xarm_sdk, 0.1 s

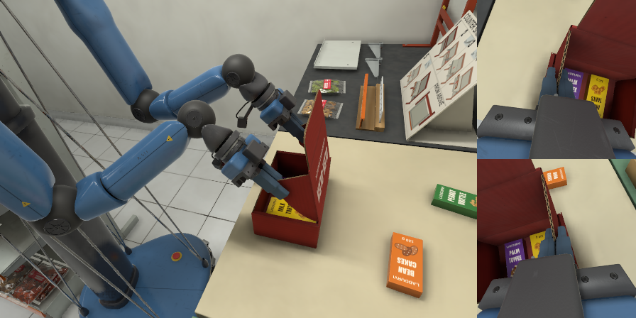R 557 -104 149, 73 -28 -62, -37 -93 -2, 6. L 616 80 154, 67 -13 -73, -16 -99 2, 7. Camera 557 -510 573, -15 76 -63, 99 9 -12
right.set_servo_cartesian([557.3, -103.8, 149.3, -177.9, -51.3, -23.4])
right.set_gripper_position(57)
left.set_servo_cartesian([615.6, 79.9, 154.2, 178.4, -42.7, -8.4])
left.set_gripper_position(59)

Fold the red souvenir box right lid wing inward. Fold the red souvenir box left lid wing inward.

right.set_servo_cartesian([547.5, -100.9, 135.7, -175.8, -60.5, -24.8])
right.set_gripper_position(0)
left.set_servo_cartesian([604.2, 82.6, 140.9, 176.7, -51.3, -7.4])
left.set_gripper_position(48)
